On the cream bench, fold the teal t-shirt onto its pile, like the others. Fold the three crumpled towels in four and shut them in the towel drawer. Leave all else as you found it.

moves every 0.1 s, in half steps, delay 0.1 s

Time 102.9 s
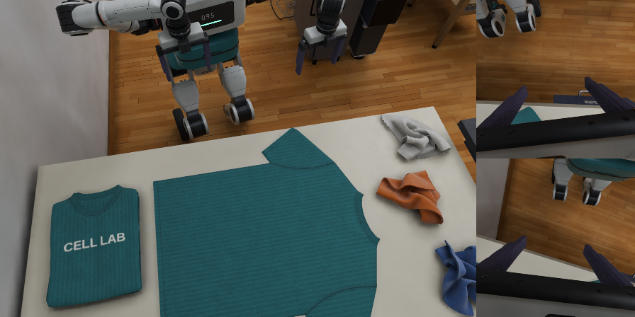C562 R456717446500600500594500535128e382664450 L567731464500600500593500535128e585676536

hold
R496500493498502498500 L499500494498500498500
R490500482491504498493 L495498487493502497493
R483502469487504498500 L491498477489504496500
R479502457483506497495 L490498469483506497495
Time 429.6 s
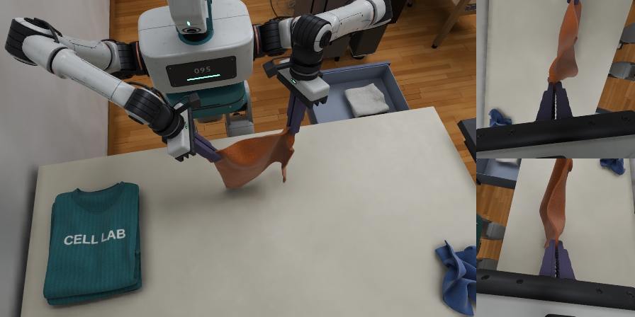C562 R483697356547588499514491401003e386631394 L533684367495597478455518587004e584647433

R482470504490500522500e520488508 L506506501504526501500
R483470506492500522500e522490506 L506506501504526501500
R485472505492500522500e523492502 L506504501502524500500
R487474505494500520500e522494500 L506504501502522500500
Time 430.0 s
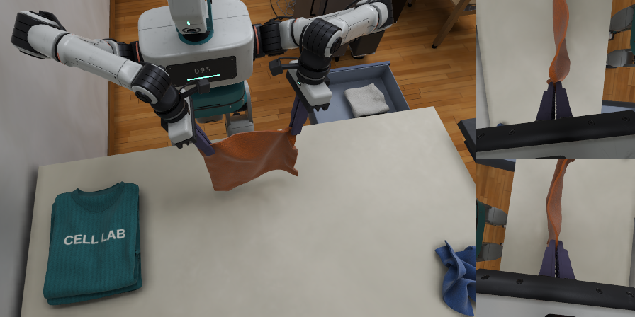C562 R479691357531595493516488402003e391628395 L535685368491598482473515595004e586649432

R491480504495500515500e521492504 L504504501502518502500
R494486501496500511500 L502504502502514502500
R498492500
hold
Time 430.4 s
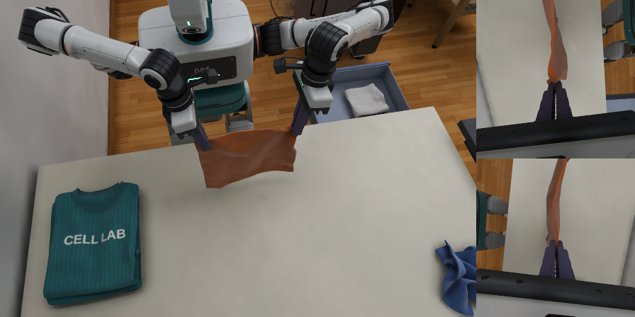C562 R478687358523597491517487402003e394627396 L536686368488598484483514598004e586651432

hold
R500500500498500500500
hold
hold
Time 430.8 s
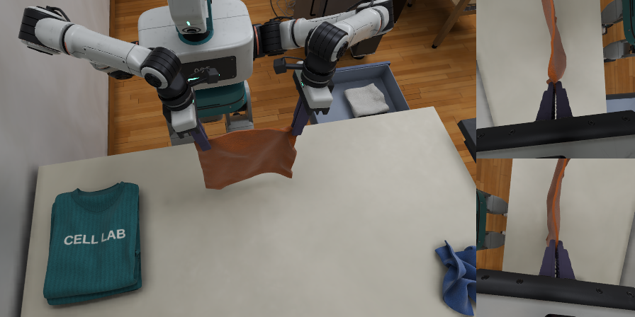C562 R478687358523597490517486402003e394627396 L536686368488598484483514598004e586651432

hold
hold
hold
hold
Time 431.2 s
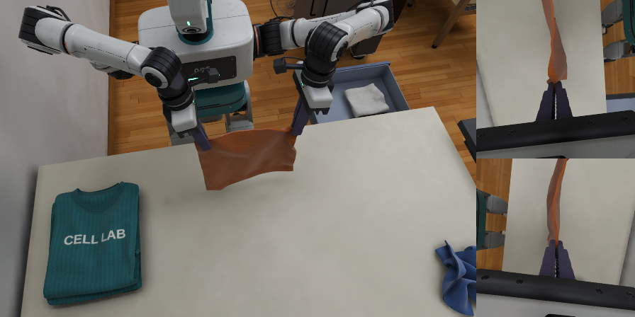C562 R478687358523597490517486402003e394627396 L536686368488598484483514598004e586651432

hold
hold
hold
hold
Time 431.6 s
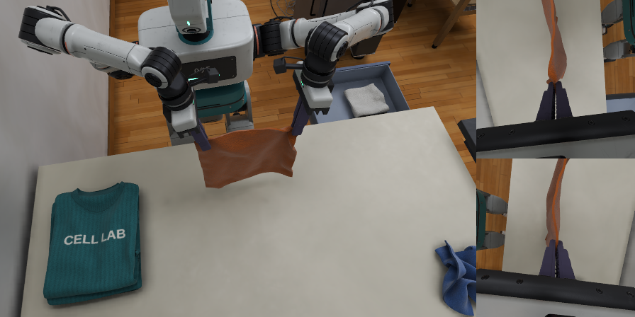C562 R478687358523597490517486402003e394627396 L536686368488598484483514598004e586651432

hold
hold
hold
hold
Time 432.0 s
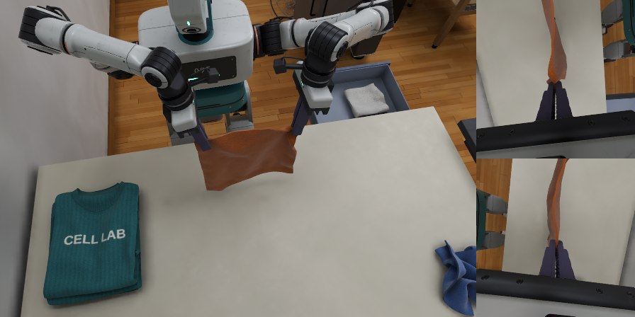C562 R478687358523597490517486402003e394627396 L536686368488598484483514598004e586651432

hold
hold
hold
hold
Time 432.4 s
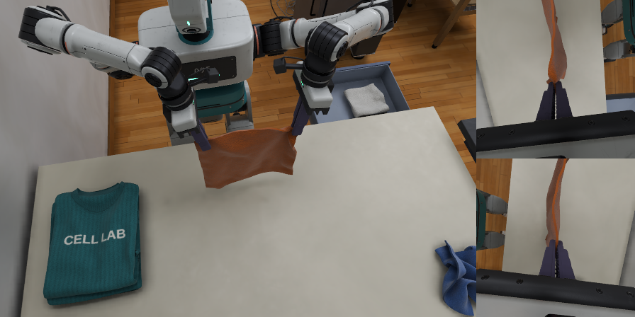C562 R478687358523597490517486402003e394627396 L536686368488598484483514598004e586651432

hold
hold
hold
hold
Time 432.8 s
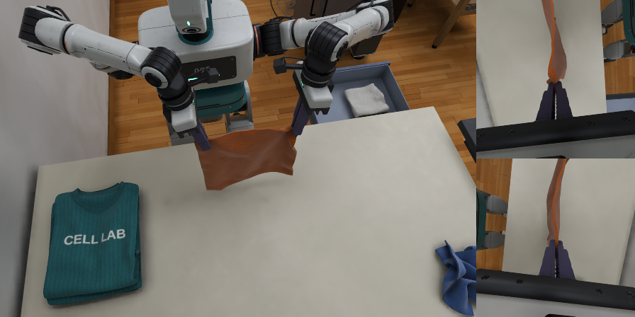C562 R478687358523597490517486402003e394627396 L536686368488598484483514598004e586651432

hold
hold
hold
hold
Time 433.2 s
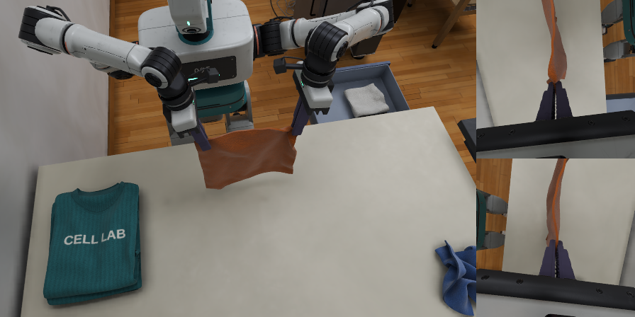C562 R478687358523597490517486402003e394627396 L536686368488598484483514598004e586651432

hold
hold
hold
hold
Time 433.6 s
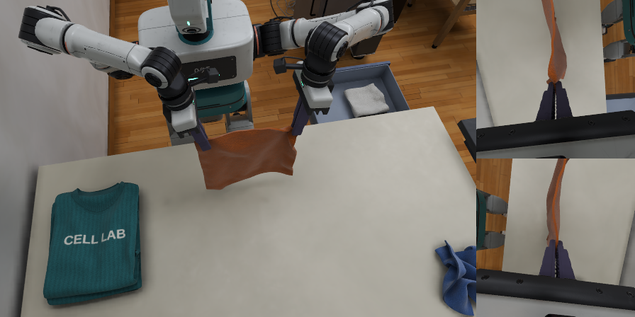C562 R478687358523597490517486402003e394627396 L536686368488598484483514598004e586651432

hold
hold
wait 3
R497510505502500500500 L501510506502502500500
R496522509506500501500 L504522509506502501500
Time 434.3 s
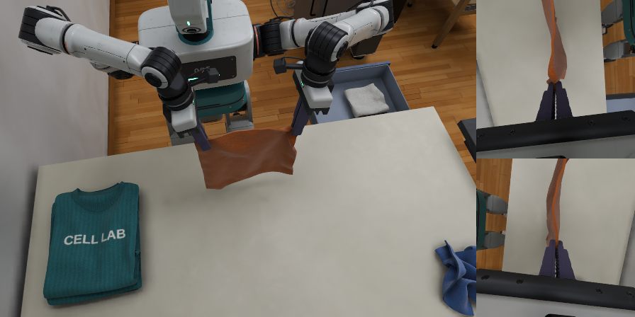C562 R478687358523597490517486402003e394627396 L536686368488598484483514598004e587651432

R494532509509500502500 L504532511509500502500
R493540507511498502500 L504540509511500502500
R496542501511498502500 L502544502511500502500
R498544490511500502500 L502544491511500502500
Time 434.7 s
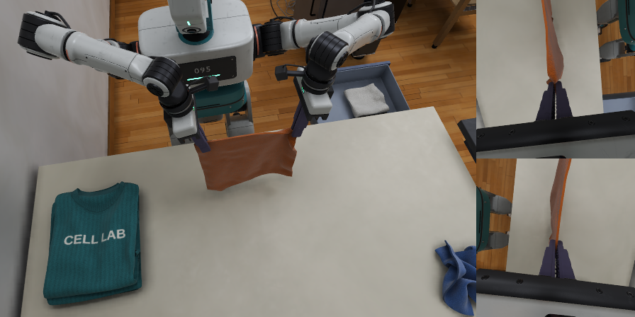C562 R476695360522598497517493402003e393630392 L536694370487599491483507598004e588655431

R504544479509500502500 L506544478509500502500
R506540468506500501500 L506540468506500501500e491506477
R507538464504500499500e520518476 L507538464e491504477
R505538464502500500500 L505536464502500500500e493508477
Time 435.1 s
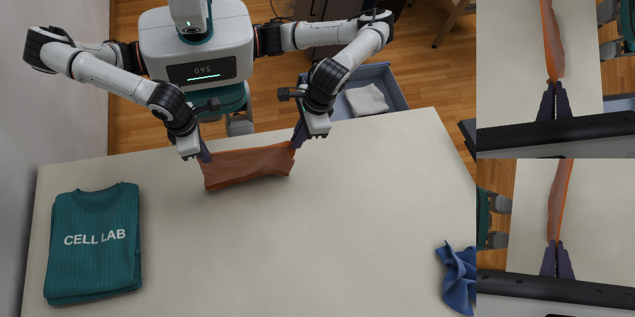C562 R477704354521598503517499401003e397634386 L538703365486599497483500599004e587657426

R507536464 L507536466
R507534462 L507536462
R507534462 L507534462
R507534462 L506532460
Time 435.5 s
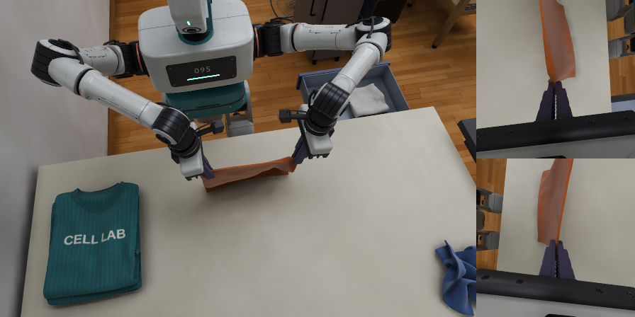C562 R479712346521598503517500401003e400639380 L539711357486599498483499599004e586659420

R509532462500500500500 L506532460
R508530460 L508532460
R506532458 L508532460498500500500
R506532458496500499500 L506532460496500501500
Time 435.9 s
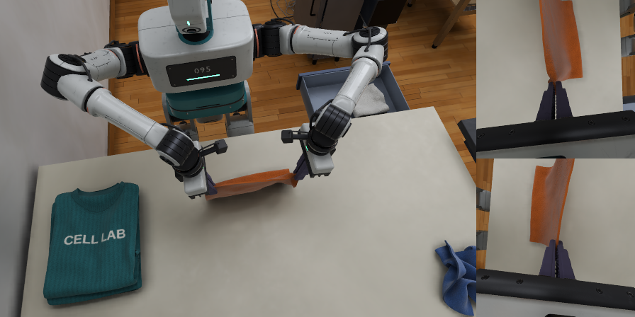C562 R480720337520598504517500401003e405644375 L540719348486599498483500599004e583662415

R508530458494500499500 L508532458494500499500
R508530458494500499500 L508530458491500498500
R508530458493500497500e516516489 L507528456491500498500e489506484
R508528458491500498500 L508528458494500499500e489506484
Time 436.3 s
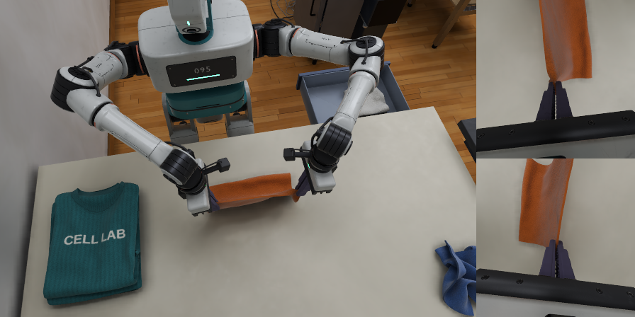C562 R482727327521598499517496402003e408649372 L542726337487599493483505598004e581665410

R506526460492500500500 L508526460494500499500
R507524462494500499500e509528484 L507524462492500500500
R506520468494500499500e503528485 L504520469494500499500
R503514477e500520490 L504514479496498499500
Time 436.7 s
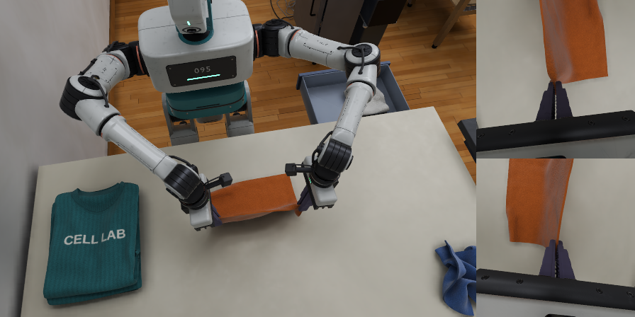C562 R484733319522597495517491402003e411654368 L544732329487599489483509598004e579668407

R502506487e499510496 L502506489
hold
R500498500498500500500
hold
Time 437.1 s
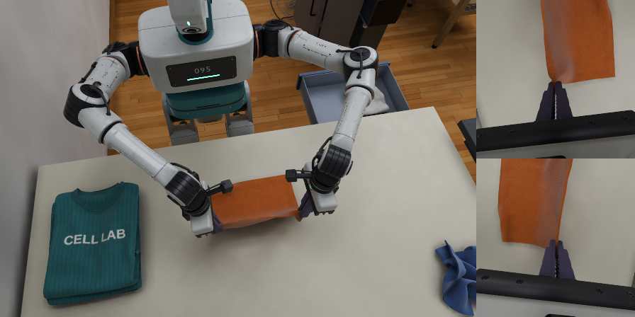C562 R484734317522597494517490402003e411656368 L544733328488599488483510598004e578668406

hold
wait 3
R501500496 L501500494
R502502489498500498500 L502502489498500498500
R503504483496500499500 L503502483496502499500
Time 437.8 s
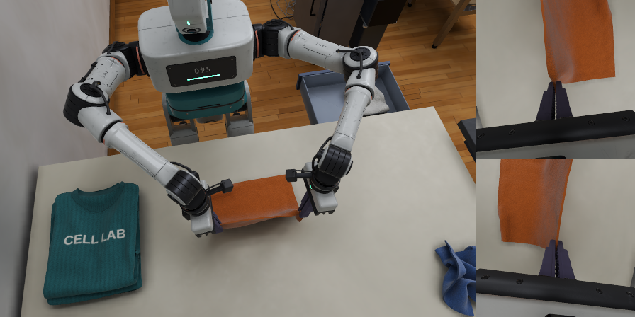C562 R484734316522597493517489402003e411656368 L544733326488598487483511598004e578668406

R503502477494500499500 L503502477494500499500
R505502474494500499500 L505502474494500499500
R505502474494500499500 L505504474494500499500
R505502474494500499500 L505502474494500499500
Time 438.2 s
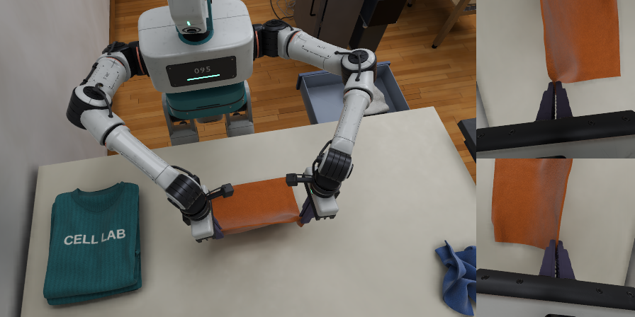C562 R485734311523597489517485402003e413658367 L545733322489598483483515598005e577669404

R505502476494500499500 L505502474494500499500
R503502475493500497500 L503502475494500499500
R503502477493500497500 L503502477494500499500
R504502481496500499500 L502502481496500499500
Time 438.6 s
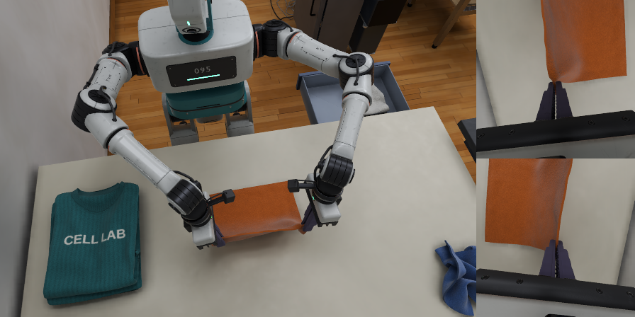C562 R485735306524596485517481403003e414660366 L546734316489597479483519597005e575670402

R503500487496500501500 L503502487
R500500492 L503500493
hold
R500500500
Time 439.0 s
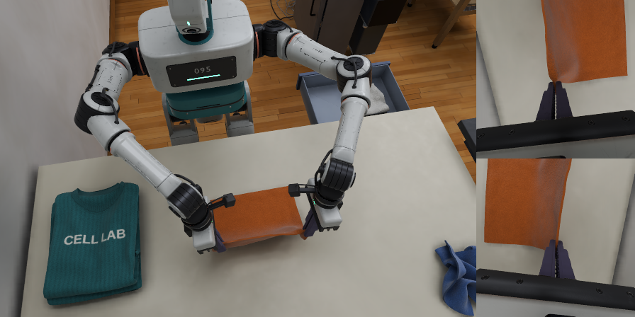C562 R486735303524596483516479404003e415661366 L546734314490597478484520597005e574671401

L500500500
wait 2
R499500506 L499500506498500498500
R497502513496500499500 L497502513496500499500
R494502522494500499500 L494504522494500499500
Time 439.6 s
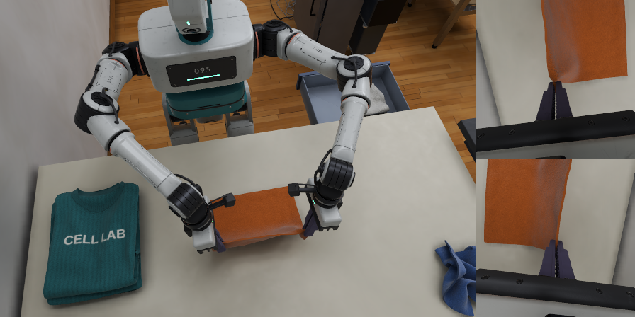C562 R486735304524596483516479404003e414659366 L546734315490597477484522596005e576670403

R491504526492500500500 L491504528492500500500
R491508528492500500500 L492506530492500500500
R492508530492500500500e471484508 L490508531492500500500
R490510531492500500500e473486508 L490510531492500500500
